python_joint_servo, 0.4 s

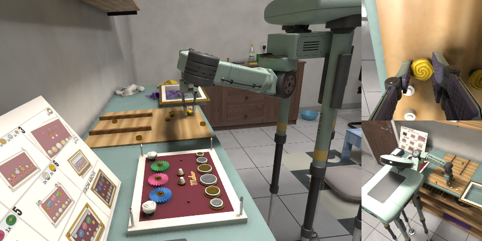R joints -32 104 81 127 -107 -88 -5, 536 -211 38, 0 -1 -100, 100 -1 0, 28. Torso joints 570. Base. Camera 661 844 383, -7 -93 -35, -99 10 -5
arm.servo_j([-0.550, 1.821, 1.414, 2.212, -1.863, -1.538, -0.093])
arm.gripper.move(0.028)
torso.move(0.570)
base.move(0.000, 0.000, 0.000)

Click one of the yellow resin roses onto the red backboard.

arm.servo_j([-0.631, 1.865, 1.261, 2.181, -1.988, -1.637, -0.028])
arm.gripper.move(0.000)
torso.move(0.571)
